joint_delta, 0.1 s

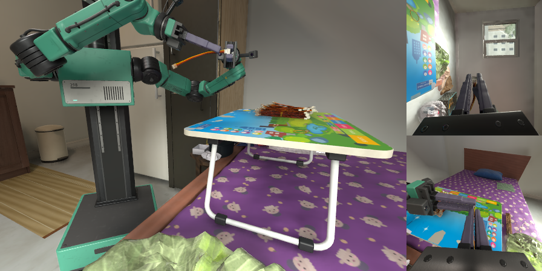R joints 89 -17 -59 64 -126 52 18, 443 347 945, 46 80 -38, 87 -49 0, 2. L joints -44 58 63 105 -44 48 34, 452 383 939, 88 -47 -9, 10 1 99, 12. Torso joints 493. Camera 962 119 835, -91 33 -23, 34 94 0

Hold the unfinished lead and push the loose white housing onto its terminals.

R500497500495500500499498 L504498499500499506486488
